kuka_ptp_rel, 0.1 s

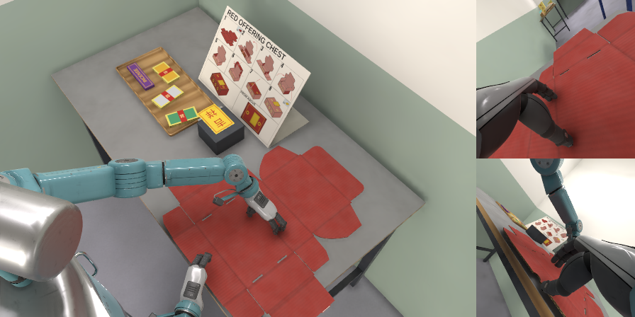R joints -1 29 -48 120 -36 -24 51, 376 -18 39, 51 38 -77, 64 43 64, 42, tips 15 17 125, 21 74 125, 4 74 125. L joints 66 -1 -55 36 73 -55 -51, 604 -9 17, 2 0 -100, -34 94 -1, 83, tips 9 0 125, 20 -94 126, 3 -100 125. Torso joints 294. Base. Camera 207 -404 1173, 35 45 -83, 78 -62 -1

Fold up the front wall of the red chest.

R: PTP_REL {A1 0.16, A2 0.25, A3 0.08, A4 0.44, A5 0.17, A6 -0.15, A7 -0.09}
R: GRIP(24.3)
L: PTP_REL {A1 0.01, A2 -0.02, A3 0.01, A4 -0.05, A5 0.01, A6 0.00, A7 -0.03}
L: GRIP(67.0)
L: SET_thumb({thumb_x 0.1, thumb_y 1.0, thumb_z -0.4})
